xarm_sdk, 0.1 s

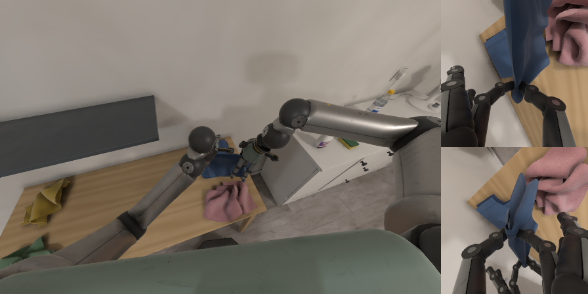R 467 -136 242, 31 26 -91, -92 34 -21, 4, tips 0 -17 144, 23 78 145, 0 5 144, -23 87 141. L 500 -3 246, 42 -6 -90, -87 26 -42, 2, tips 0 15 143, 23 -88 141, 0 -5 145, -23 -78 145. Base. Head -6 52. Camera 131 -11 768, 61 -6 -79, -10 -99 0
right.set_servo_cartesian([467.4, -135.9, 241.6, -167.1, 20.2, -105.6])
right.set_gripper_position(29)
right.move_thumb(0.0, -17.5, 143.7)
right.move_index(23.0, 77.6, 145.0)
right.move_middle(0.0, 4.6, 143.5)
right.move_ring(-23.0, 86.9, 141.4)
left.set_servo_cartesian([499.8, -3.2, 245.8, -154.9, 3.4, -105.4])
left.set_gripper_position(11)
left.move_thumb(0.0, 14.6, 143.2)
left.move_index(23.0, -87.6, 140.9)
left.move_middle(0.0, -4.7, 144.7)
left.move_ring(-23.0, -77.9, 145.0)
base.move(0.0, 0.0, 0.0)
head.move(-6.0, 52.0)

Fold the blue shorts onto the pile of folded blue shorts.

right.set_servo_cartesian([466.9, -135.7, 242.0, -167.1, 20.1, -105.7])
right.set_gripper_position(0)
right.move_thumb(0.0, 6.2, 131.8)
right.move_index(23.0, 77.3, 145.2)
right.move_middle(0.0, -25.5, 123.4)
right.move_ring(-23.0, 86.8, 141.5)
left.set_servo_cartesian([499.4, -2.3, 246.1, -154.8, 3.3, -105.4])
left.set_gripper_position(3)
left.move_thumb(0.0, -7.3, 132.0)
left.move_index(23.0, -88.2, 140.5)
left.move_middle(0.0, 26.9, 122.8)
left.move_ring(-23.0, -78.7, 144.6)
base.move(13.1, -28.3, -4.8)
head.move(-5.9, 51.9)
